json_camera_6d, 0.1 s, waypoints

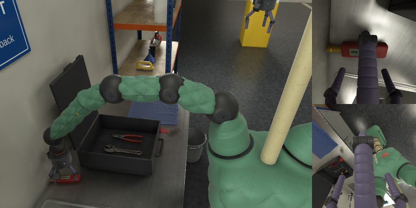R 474 -343 1091, 0 83 56, 99 9 -13, 102. L -407 328 1082, 0 83 56, 81 -33 48, 92. Camera 927, 0 -83 -56
{"right": {"position": [0.474, -0.343, 1.091], "rotation": [0.159, -0.554, 0.817, 0.987, 0.091, -0.130], "gripper": 0.102}, "left": {"position": [-0.407, 0.328, 1.082], "rotation": [-0.584, -0.457, 0.671, 0.812, -0.332, 0.481], "gripper": 0.092}}

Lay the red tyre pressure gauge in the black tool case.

{"right": {"position": [0.475, -0.343, 1.090], "rotation": [0.159, -0.555, 0.816, 0.987, 0.092, -0.130], "gripper": 0.102}, "left": {"position": [-0.408, 0.353, 1.100], "rotation": [-0.584, -0.460, 0.669, 0.812, -0.329, 0.483], "gripper": 0.092}}
